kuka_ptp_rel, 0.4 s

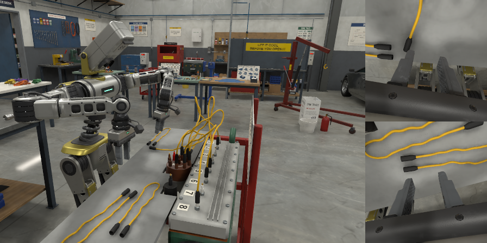R joints 107 77 -104 112 -86 91 -142, 381 -361 197, 0 0 -100, -6 -100 0, 39. L joints 102 39 -109 117 103 -80 67, 334 134 148, -19 3 -98, -13 -99 0, 38. Torso joints 468. Base. Camera 830 -1159 610, -26 92 -28, 96 27 2

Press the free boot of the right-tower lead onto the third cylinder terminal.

R: PTP_REL {A1 0.01, A2 0.00, A3 0.01, A4 -0.06, A5 0.03, A6 0.02, A7 -0.06}
L: PTP_REL {A1 -4.87, A2 -1.68, A3 -1.15, A4 -8.43, A5 9.37, A6 -8.46, A7 -11.49}
L: GRIP(47.4)
